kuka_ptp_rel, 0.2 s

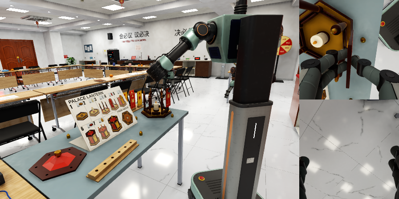R joints 7 14 94 15 -100 -89, 453 -320 829, 0 0 -100, 0 100 0, 126, tips 0 -75 146, 12 74 147, -12 74 147. L joints -15 51 134 47 -103 77, 328 343 959, 4 4 -100, -72 -70 -5, 0, tips 0 10 145, 12 -7 146, -12 -7 146. Torso joints 791. Base. Camera -882 697 1249, 95 -16 -28, -18 -98 -3

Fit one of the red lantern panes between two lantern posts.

R: PTP_REL {A1 0.06, A2 -0.03, A3 -0.11, A4 -0.03, A5 0.02, A6 -0.03}
L: PTP_REL {A1 -1.73, A2 -3.62, A3 -1.10, A4 -5.60, A5 0.83, A6 -0.95}
